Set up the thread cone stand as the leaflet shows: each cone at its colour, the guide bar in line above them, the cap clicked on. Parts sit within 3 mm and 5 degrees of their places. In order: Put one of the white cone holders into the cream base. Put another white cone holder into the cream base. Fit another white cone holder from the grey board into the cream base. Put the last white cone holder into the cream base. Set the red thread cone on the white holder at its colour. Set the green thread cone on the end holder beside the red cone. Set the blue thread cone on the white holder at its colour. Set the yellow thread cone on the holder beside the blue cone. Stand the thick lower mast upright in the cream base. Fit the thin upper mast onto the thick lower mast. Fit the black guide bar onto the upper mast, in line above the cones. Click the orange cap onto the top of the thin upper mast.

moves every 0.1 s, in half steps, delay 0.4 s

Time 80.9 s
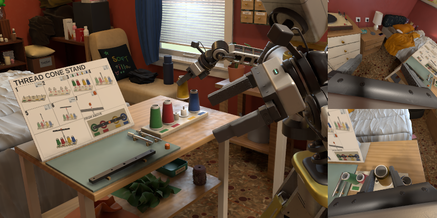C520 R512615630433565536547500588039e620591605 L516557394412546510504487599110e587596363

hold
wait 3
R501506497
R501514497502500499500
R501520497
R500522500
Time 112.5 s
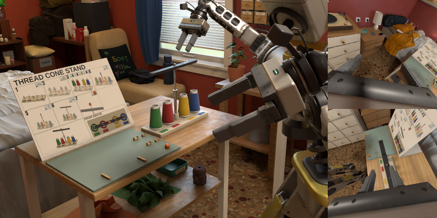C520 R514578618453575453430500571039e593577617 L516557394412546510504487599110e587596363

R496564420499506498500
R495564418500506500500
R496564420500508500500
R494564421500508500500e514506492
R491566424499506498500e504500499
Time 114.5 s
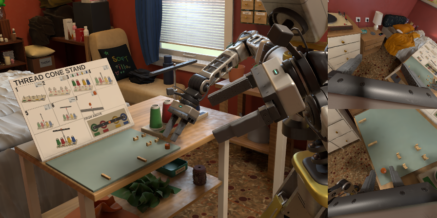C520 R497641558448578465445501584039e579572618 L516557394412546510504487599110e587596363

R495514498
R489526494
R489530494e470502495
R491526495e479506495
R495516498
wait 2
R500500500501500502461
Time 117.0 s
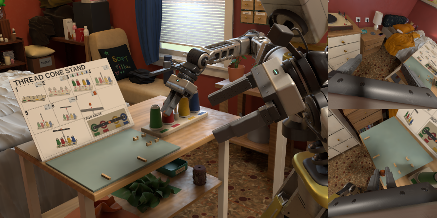C520 R495614558445578470452500587017e583572618 L516557394412546510504487599110e586596363

R514460600502522499500
R514462600502522499500
R512462601500524500500
R514460600500524500500
R514462600502522499500
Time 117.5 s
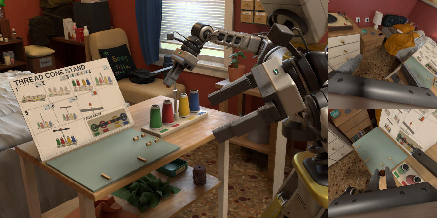C520 R498596579441578479467500595017e594576618 L516557394412546510504487599110e586596363

R512470596502520499500
R511488575500518500500
R507502551501512502500
R504504526503506501500
hold
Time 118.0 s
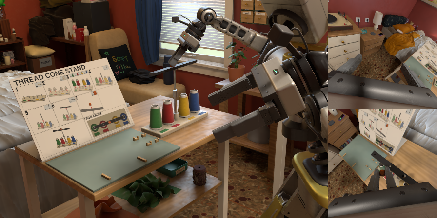C520 R502584610438578494490500599017e599577616 L516557394412546510504487599110e586596363

hold
hold
hold
hold
hold
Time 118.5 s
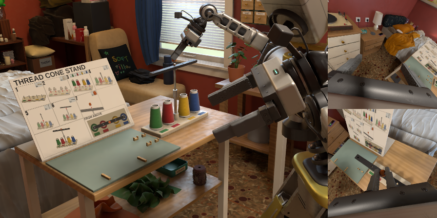C520 R504584619437578499498500600017e601577616 L516557394412546510504487599110e586596363

hold
R500508500e497506499
R502514499e501510497
R502516499498500501500
R502516499
R502516499
R500516500
R498516501
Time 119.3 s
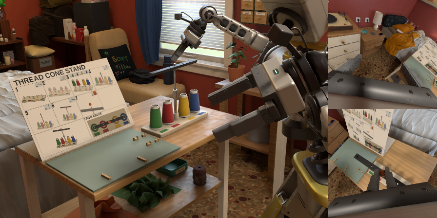C520 R504586619437578499498500600017e601579616 L516557394412546510504487599110e587596363

R501518502
hold
R501516502
hold
hold
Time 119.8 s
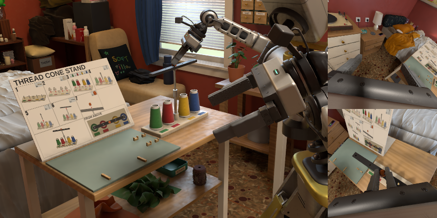C520 R504589619436577498498500600017e603580615 L516557394412546510504487599110e587596363

R501510502
R501506502
R498500501
R498494501
hold
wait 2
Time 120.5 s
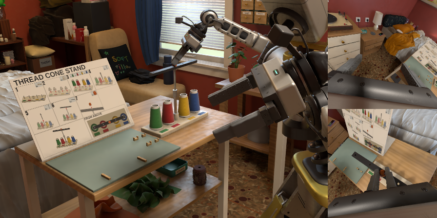C520 R504589619437577498498500600017e603580615 L516558394412546510504487599110e587596363

hold
hold
hold
hold
R502502499
R503504501500500500521
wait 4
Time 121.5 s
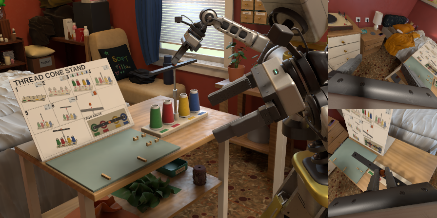C520 R504588619437578498498500600017e602579615 L516557394412546510504487599110e587596363

hold
R511478500
R526454500500500500532
R543434500
R556422501e490504502
R564418503
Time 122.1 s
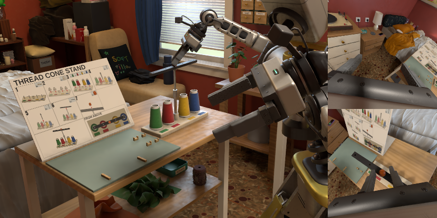C520 R505587619437578498498500600038e603579615 L516557394412546510504487599110e587596363

R563420501
R551436499
R537454500
R518476502
hold
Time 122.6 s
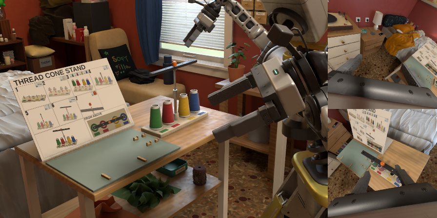C520 R519568620437577498498500600070e601580615 L516557394412546510504487599110e587596363

R500500500
hold
hold
hold
hold
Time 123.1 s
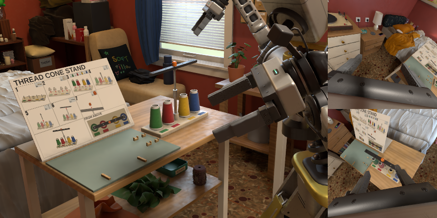C520 R525560620437578498498500600070e599577616 L516557394412546510504487599110e587596363

hold
hold
hold
hold
hold
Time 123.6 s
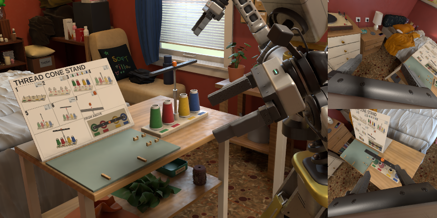C520 R525560620437578498498500600070e599577616 L516557394412546510504487599110e587596363

done
